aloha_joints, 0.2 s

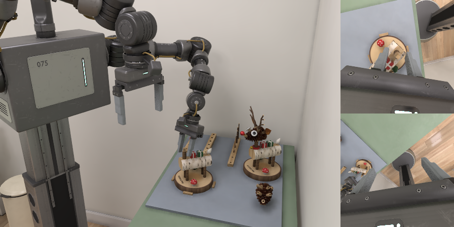R joints 142 -11 -137 83 -34 57 -169, 527 4 1352, 0 0 -100, 0 -100 0, 110. L joints 71 77 -97 126 -58 -6 -134, 335 370 1019, 1 -31 -95, -100 -3 0, 40. Torso joints 921. Base. Camera 1122 -469 1662, -66 64 -38, 70 71 -2
[1.247, 1.336, -1.686, 2.207, -1.018, -0.097, -2.336, 0.36, 2.482, -0.185, -2.399, 1.452, -0.595, 0.991, -2.951, 1.00, 0.921, 0.000, 0.000, 0.000]

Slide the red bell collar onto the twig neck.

[1.299, 1.357, -1.650, 2.254, -1.085, -0.057, -2.283, 0.36, 2.482, -0.185, -2.399, 1.453, -0.595, 0.990, -2.951, 1.00, 0.921, 0.000, 0.000, 0.000]
